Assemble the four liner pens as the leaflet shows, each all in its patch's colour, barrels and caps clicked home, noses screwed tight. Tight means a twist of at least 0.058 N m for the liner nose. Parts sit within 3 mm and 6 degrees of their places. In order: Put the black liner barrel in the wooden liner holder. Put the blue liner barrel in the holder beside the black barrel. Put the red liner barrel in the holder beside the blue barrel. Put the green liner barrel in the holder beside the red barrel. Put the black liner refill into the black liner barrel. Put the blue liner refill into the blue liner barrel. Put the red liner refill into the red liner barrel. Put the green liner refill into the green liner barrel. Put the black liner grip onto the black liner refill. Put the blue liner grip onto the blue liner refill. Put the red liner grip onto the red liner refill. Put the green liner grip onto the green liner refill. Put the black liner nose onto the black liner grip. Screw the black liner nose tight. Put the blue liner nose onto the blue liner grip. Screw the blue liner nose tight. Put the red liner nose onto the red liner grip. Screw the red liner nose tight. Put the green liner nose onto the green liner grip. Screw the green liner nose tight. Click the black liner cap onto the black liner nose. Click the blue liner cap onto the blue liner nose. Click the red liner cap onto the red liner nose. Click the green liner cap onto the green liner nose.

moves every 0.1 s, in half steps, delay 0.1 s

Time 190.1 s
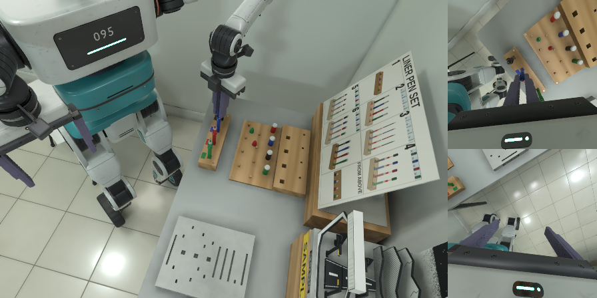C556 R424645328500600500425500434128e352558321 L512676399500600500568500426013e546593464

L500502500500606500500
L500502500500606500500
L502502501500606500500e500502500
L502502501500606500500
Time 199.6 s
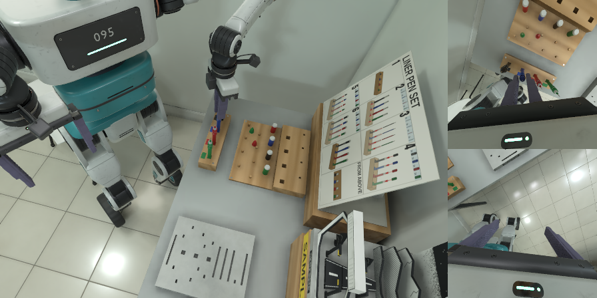C556 R425645328500600500425500434128e352558321 L513676399500600500543500410021e546594464

L500500500500392500500
L500500500500392500500e499496502
L500500500498392499500
L498500499498392499500
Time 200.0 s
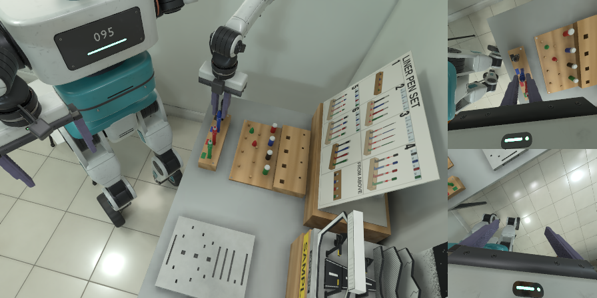C556 R424645328500600500425500434128e352558321 L513676399500600500596500472021e545593464

L500500500500392500500e500494500
L500500500500392500500
L500500500500392500500
L500500500500392500500e498494499
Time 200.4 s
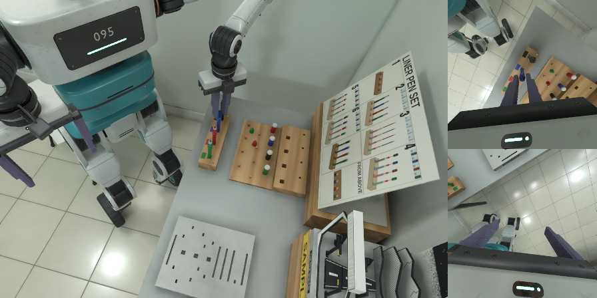C556 R425645328500600500425500434128e352558321 L512676399500600500585500552021e545592464

L500500500500392500500
L500500500500392500500
L500500500500392500500e499492502
L500500500500392500500
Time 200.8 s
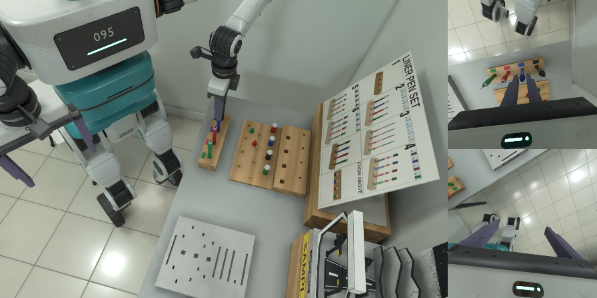C556 R424645328500600500425500434128e352558321 L513676399500600500519500598021e545592464

L500500500500392500500
L500500500500400500500
L500500500500438500500
hold
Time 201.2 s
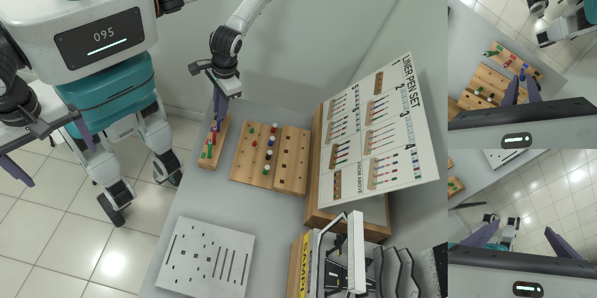C556 R425645328500600500425500434128e352558321 L513676399500600500446500584021e545591464

L500500500500498500500
L500500500500500500479
hold
hold
hold
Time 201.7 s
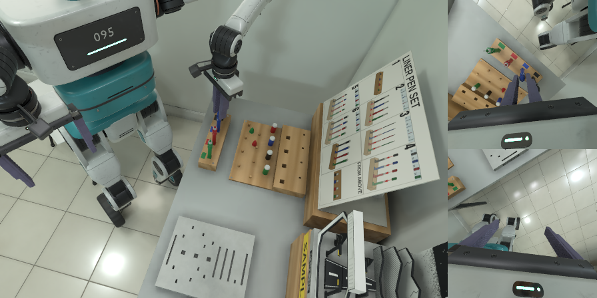C556 R425645328500600500425500434128e352558321 L513676399500600500443500582014e545591464

hold
hold
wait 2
L500500500500546500500e498492496
L500500500500592500500
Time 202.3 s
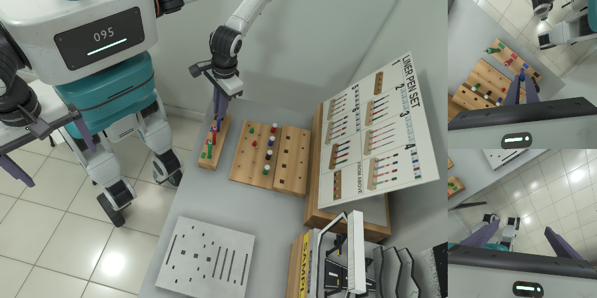C556 R424645328500600500425500434128e352558321 L513676399500600500443500582014e545591464

L500500500500606500500
L500500500500608500500
L500500500500608500500e502504501
L500500500500608500500
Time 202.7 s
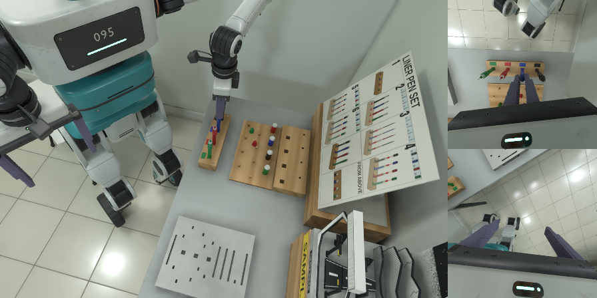C556 R425645328500600500425500434128e352558321 L512676399500600500516500599014e545592464

L500500500500608500500e500500500
L500500500500608500500
L500500500500608500500
L502500501500608500500e500500500
